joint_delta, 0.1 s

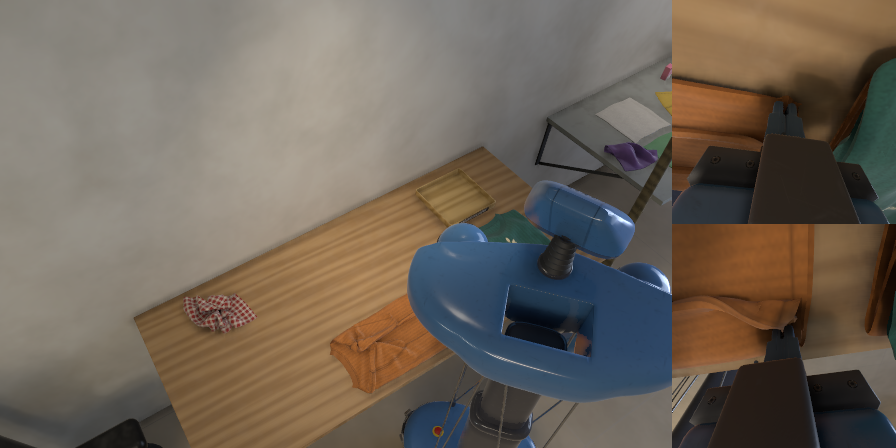R joints -39 12 74 0 -85 -11, 408 51 817, 1 0 -100, 77 -64 1, 3. L joints -1 23 57 0 -80 51, 563 209 817, 0 0 -100, 77 -64 0, 5. Torso joints 787. Base. Camera -871 209 2741, 60 23 -77, 31 -95 -3

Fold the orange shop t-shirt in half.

R500501495501502500503 L502499495500505498495 B500500500
